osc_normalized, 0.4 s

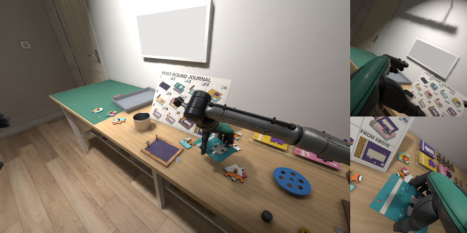R 591 -63 101, -1 -1 -100, 70 -71 0, 85, tips 16 -1 125, 21 99 126, 4 98 125, -13 97 121, -28 95 107. L 363 393 286, 69 -71 -14, -69 -60 -41, 96, tips 15 12 123, 21 -106 124, 4 -106 125, -13 -107 122, -28 -104 102. Base. Head 8 17. Camera 206 12 451, 85 13 -52, 13 -99 -3

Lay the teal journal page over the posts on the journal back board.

[0.000, 0.000, 0.000, 0.000, 0.000, 0.000, -0.47, 0.000, 0.000, 0.000, 0.000, 0.000, 0.000, 0.000, 0.000, 0.000, 0.007, -0.008, 0.004, 0.000, 0.000, 0.000, 0.000, 0.000, 0.000, 0.000, 0.000, 0.000, -1.00, 0.000, 0.000, 0.000, 0.000, 0.000, 0.000, 0.000, 0.000, 0.000, 0.000, 0.000, 0.000, 0.000, 0.000, 0.000, 0.108, 0.053, 0.149, 0.000, 0.000]
